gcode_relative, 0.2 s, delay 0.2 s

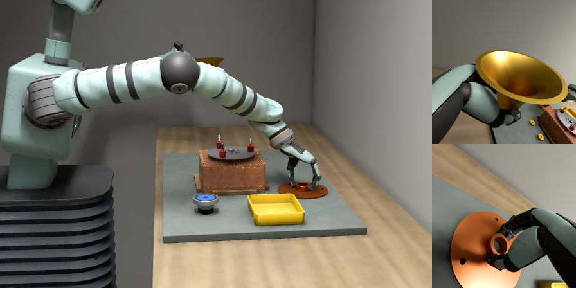R 694 -196 874, 0 0 -100, 88 -47 0, 29, tips 12 18 104, 20 60 106, 5 60 105. L 498 304 1078, 0 -95 -31, -100 0 0, 28, tips 13 -19 104, 20 -58 106, 6 -59 105. Base. Camera 349 -1661 1363, 8 97 -25, 100 -9 -1

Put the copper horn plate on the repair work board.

T1 G91 G1 X0.0 Y0.0 Z0.0 A0.0 B0.0 C0.0 S35.7
T1 M100 (thumb) 0.2 -1.7 0.1
T1 M100 (index) -0.8 2.3 0.0
T1 M100 (middle) 0.0 1.9 -0.1
T2 G91 G1 X0.0 Y0.0 Z0.0 A0.0 B0.0 C0.0 S12.9
